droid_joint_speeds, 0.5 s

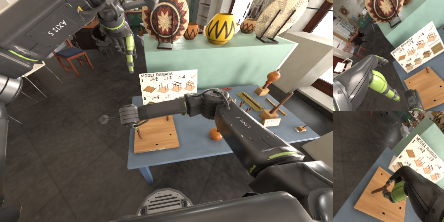R joints 80 2 -95 93 -137 86 -86, 466 100 926, -2 2 -100, 100 2 -2, 10, tips 15 29 124, 15 62 126, 6 45 63, -10 43 56, -21 40 52. L joints 106 22 -71 88 -110 100 -118, 533 59 1235, 0 0 -100, -100 0 0, 96, tips 15 12 123, 21 -106 124, 4 -106 125, -13 -107 122, -28 -104 102. Torso joints 454. Base. Head -8 48. Camera 103 -10 1422, 66 -9 -74, -14 -99 0

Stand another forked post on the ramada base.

[-0.02, 0.00, -0.02, -0.01, -0.02, -0.01, 0.01, 1.00, 0.000, 0.000, 0.000, 0.000, 0.000, 0.000, 0.000, 0.000, 0.000, 0.000, 0.000, 0.000, 0.000, 0.000, 0.000, 0.00, 0.00, 0.00, 0.00, 0.00, 0.00, 0.00, 0.00, 0.000, 0.000, 0.000, 0.000, 0.000, 0.000, 0.000, 0.000, 0.000, 0.000, 0.000, 0.000, 0.000, 0.000, 0.000, 0.000, 0.000, 0.000, 0.000, 0.00, 0.00]
